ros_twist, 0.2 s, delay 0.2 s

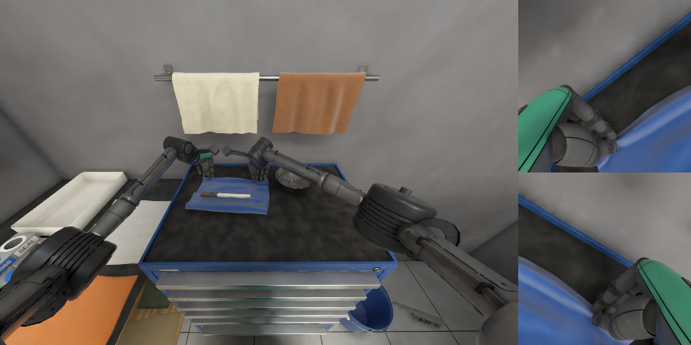R 641 20 133, 1 8 -100, 100 -8 1, 0, tips 15 40 125, 21 52 126, 4 51 125, -12 47 122, -28 49 109. L 659 200 133, -1 -8 -100, -100 10 0, 0, tips 15 -40 125, 20 -52 126, 4 -52 126, -13 -47 122, -28 -49 109. Base. Head 0 36. Camera 101 0 580, 79 0 -61, 0 -100 0

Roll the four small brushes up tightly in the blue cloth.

right_twist: {linear: {x: -0.028, y: 0.003, z: 0.045}, angular: {x: 0.00, y: 0.00, z: 0.00}}
right_gripper: {position: 0.000}
right_thumb: {thumb_x: 0.000, thumb_y: 0.000, thumb_z: 0.000}
right_index: {index_x: 0.000, index_y: 0.000, index_z: 0.000}
right_middle: {middle_x: 0.000, middle_y: 0.000, middle_z: 0.000}
right_ring: {ring_x: 0.000, ring_y: 0.000, ring_z: 0.000}
right_little: {little_x: 0.000, little_y: 0.000, little_z: 0.000}
left_twist: {linear: {x: -0.027, y: 0.002, z: 0.048}, angular: {x: 0.00, y: 0.04, z: 0.00}}
left_gripper: {position: 0.000}
left_thumb: {thumb_x: 0.000, thumb_y: 0.000, thumb_z: 0.000}
left_index: {index_x: 0.000, index_y: 0.000, index_z: 0.000}
left_middle: {middle_x: 0.000, middle_y: 0.000, middle_z: 0.000}
left_ring: {ring_x: 0.000, ring_y: 0.000, ring_z: 0.000}
left_little: {little_x: 0.000, little_y: 0.000, little_z: 0.000}
cmd_vel: {linear: {x: 0.000, y: 0.000}, angular: {z: 0.00}}
head: {pan: 0.00, tilt: 0.00}
